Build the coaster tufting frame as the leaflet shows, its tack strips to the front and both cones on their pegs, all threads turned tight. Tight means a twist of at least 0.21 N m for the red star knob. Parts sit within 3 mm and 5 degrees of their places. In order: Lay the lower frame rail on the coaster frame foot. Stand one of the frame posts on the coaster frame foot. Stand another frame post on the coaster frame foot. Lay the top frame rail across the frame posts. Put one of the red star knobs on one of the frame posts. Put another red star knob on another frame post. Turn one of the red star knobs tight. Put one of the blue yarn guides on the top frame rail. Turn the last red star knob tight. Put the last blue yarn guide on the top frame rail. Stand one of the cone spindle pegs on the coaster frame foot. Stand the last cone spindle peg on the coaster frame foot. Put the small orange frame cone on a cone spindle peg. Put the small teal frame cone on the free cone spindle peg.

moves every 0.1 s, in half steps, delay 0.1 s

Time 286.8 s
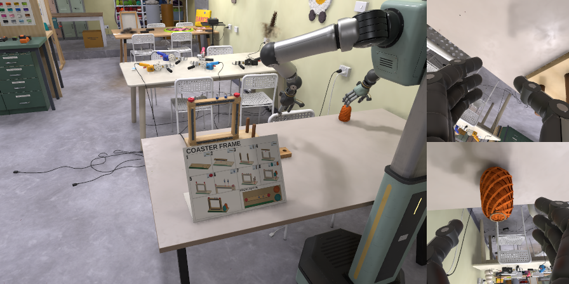C530 R727678701488589544404501471091t500445645i523553647m500553647r477554647e784576622 L597671641496588547434533432040t500530645i523472646m500472646r477473647e557571555

hold
R497516507t500505500i500497500m500498500r500497500
R493548523t500506500i500495500m500496500r500495500
R492568533i500495500r500495500
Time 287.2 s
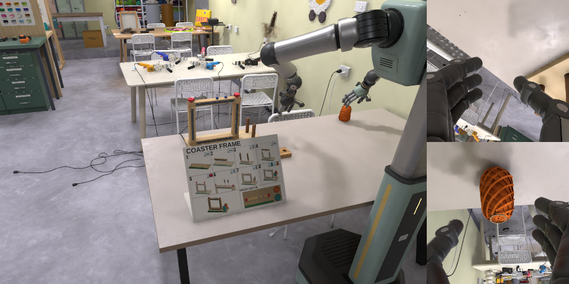C530 R727681702488589544404501471088t500446645i523552647m500552647r477553647e783577622 L597671641496588547434533432040t500530645i523472646m500472646r477473647e557571555

R490562531503500499500t500499500i500499500m500501500r500499500
R491546522t500503500i500498500m500499500r500498500
R495534513t500498500i500499500
R499518508t500502500m500497500
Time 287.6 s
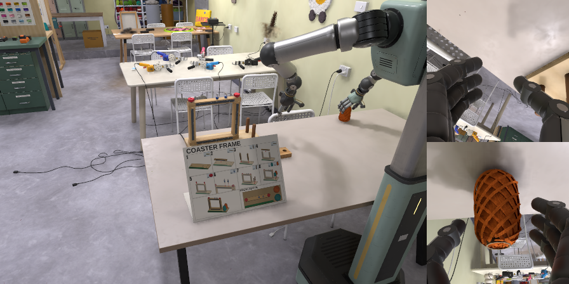C530 R725694709488589545404501471084t500449645i523549647m500551647r477549647e770585624 L597671641496588547434533432040t500530645i523472646m500472646r477473647e557571555

Rt500505500i500496500r500496500
Rt500501500i500499500m500499500r500499500
R501498498t500502500i500498500m500499500r500498500
Rt500499500i500501500r500501500
hold
